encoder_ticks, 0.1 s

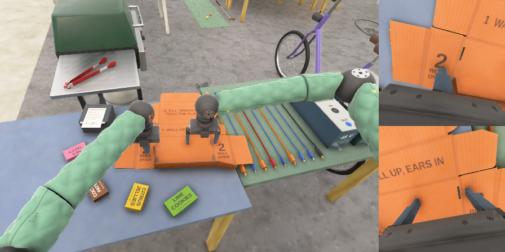R joints 95 41 -104 103 -90 78 -88, 775 -158 15, 1 0 -100, -51 -86 0, 110. L joints 87 29 -91 89 86 -87 29, 851 63 29, 0 0 -100, -50 -86 0, 0. Torso joints 532. Base. Camera 351 241 759, 53 -41 -75, -57 -82 5
3128,2516,861,3223,1028,2937,1049,110,3033,2381,1010,3059,3032,1059,2383,0,532,0,0,2048

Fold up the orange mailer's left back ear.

3119,2515,857,3223,1022,2928,1041,110,3032,2345,1017,2967,3033,1056,2327,0,532,0,0,2048
